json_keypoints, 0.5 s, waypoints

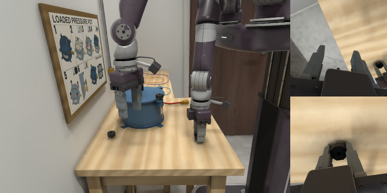R 250 165 841, 0 0 -100, 10 -100 0, 31. L 486 285 1016, 1 0 -100, -53 -85 -1, 55. Base. Camera 396 799 1243, 8 -94 -34, -100 -6 -7
{"right": {"points": [249.6, 164.9, 960.7, 247.2, 190.5, 840.8, 252.1, 140.3, 840.6]}, "left": {"points": [484.7, 285.0, 1135.6, 465.6, 253.7, 1015.4, 505.6, 316.8, 1015.9]}, "base": [0.0, 0.0, 0.000]}

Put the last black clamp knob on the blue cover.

{"right": {"points": [273.1, 118.3, 1010.5, 266.5, 138.5, 890.7, 279.4, 100.3, 890.3]}, "left": {"points": [501.3, 261.1, 1117.1, 481.8, 230.0, 996.9, 521.7, 293.2, 997.3]}, "base": [-0.2, 0.0, 0.000]}
